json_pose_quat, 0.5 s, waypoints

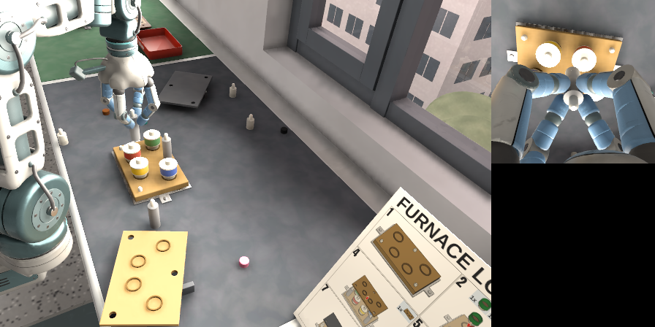R 406 91 155, 0 0 -100, 61 80 0, 17, tips 0 -18 156, 18 0 157, 0 18 157, -18 0 157. Base. Camera 245 -673 667, 40 65 -64, 88 -48 6
{"arm": {"position": [0.406, 0.091, 0.155], "rotation": [0.001, 0.320, 0.948, -0.002], "gripper": 0.017, "thumb": [0.000, -0.018, 0.156], "index": [0.018, 0.000, 0.157], "middle": [0.000, 0.018, 0.157], "ring": [-0.018, 0.000, 0.157]}, "base": [0.000, 0.000, 0.000]}

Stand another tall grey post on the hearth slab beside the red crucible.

{"arm": {"position": [0.381, 0.161, 0.106], "rotation": [-0.001, 0.319, 0.948, 0.000], "gripper": 0.002, "thumb": [0.000, -0.008, 0.151], "index": [0.002, 0.000, 0.149], "middle": [0.000, 0.001, 0.148], "ring": [-0.001, 0.000, 0.148]}}
